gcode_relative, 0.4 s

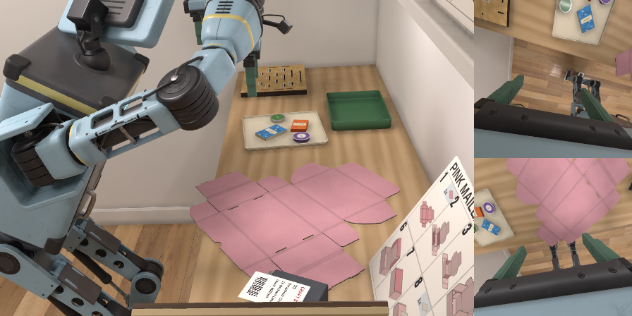R 499 11 321, 0 0 -100, 0 -100 0, 110. L 317 471 313, 0 -3 -100, 3 -100 3, 110. Base. Camera 576 -1161 764, -10 87 -48, 99 7 -8

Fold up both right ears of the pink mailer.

T2 G91 G1 X9.6 Y2.5 Z-37.6 A-5.7 B0.5 C6.0 S110.0
